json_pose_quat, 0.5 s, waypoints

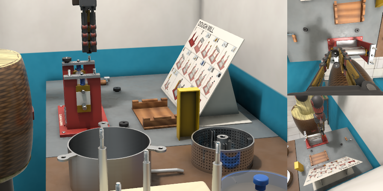R 397 59 227, -1 0 -100, -13 -99 0, 27. Camera 126 -1412 523, 28 91 -30, 95 -30 -1
{"arm": {"position": [0.397, 0.059, 0.227], "rotation": [0.001, -0.998, 0.065, 0.004], "gripper": 0.027}}

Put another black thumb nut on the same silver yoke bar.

{"arm": {"position": [0.397, 0.059, 0.214], "rotation": [-0.001, -0.998, 0.065, -0.001], "gripper": 0.018}}
